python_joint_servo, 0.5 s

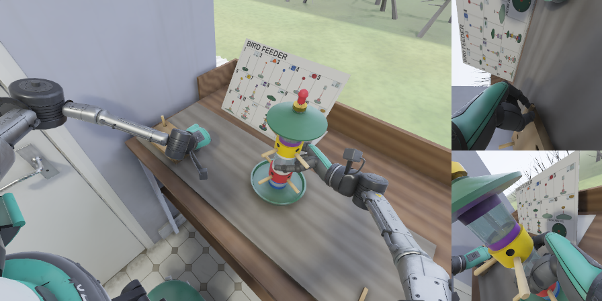R joints 93 22 -128 52 24 52 144, 582 -2 1073, -45 80 -39, 87 49 1, 46, tips 16 14 124, 23 73 125, 6 77 125, -10 43 58, -22 41 52. L joints 80 55 -100 113 26 -83 55, 493 279 984, 3 57 -82, -100 6 0, 0, tips 19 -40 124, 19 -62 126, 6 -43 74, -10 -40 66, -21 -39 60. Torso joints 365. Base. Camera 200 -159 1538, 48 47 -74, 69 -73 -1
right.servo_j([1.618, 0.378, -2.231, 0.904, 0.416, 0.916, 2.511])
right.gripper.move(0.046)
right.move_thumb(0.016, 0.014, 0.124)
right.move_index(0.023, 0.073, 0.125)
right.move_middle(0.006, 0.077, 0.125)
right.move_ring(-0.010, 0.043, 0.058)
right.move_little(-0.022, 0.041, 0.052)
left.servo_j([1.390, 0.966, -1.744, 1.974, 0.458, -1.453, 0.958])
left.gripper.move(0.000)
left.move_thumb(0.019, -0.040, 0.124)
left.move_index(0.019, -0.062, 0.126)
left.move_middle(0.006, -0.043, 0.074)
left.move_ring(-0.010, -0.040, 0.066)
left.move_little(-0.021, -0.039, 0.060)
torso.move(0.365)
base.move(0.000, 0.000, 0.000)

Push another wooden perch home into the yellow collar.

right.servo_j([1.618, 0.376, -2.232, 0.901, 0.416, 0.919, 2.513])
right.gripper.move(0.031)
right.move_thumb(0.015, 0.022, 0.124)
right.move_middle(0.006, 0.074, 0.124)
right.move_ring(-0.010, 0.042, 0.058)
right.move_little(-0.021, 0.041, 0.052)
left.servo_j([1.398, 1.023, -1.704, 2.009, 0.498, -1.412, 0.974])
left.move_thumb(0.020, -0.046, 0.122)
left.move_index(0.018, -0.060, 0.125)
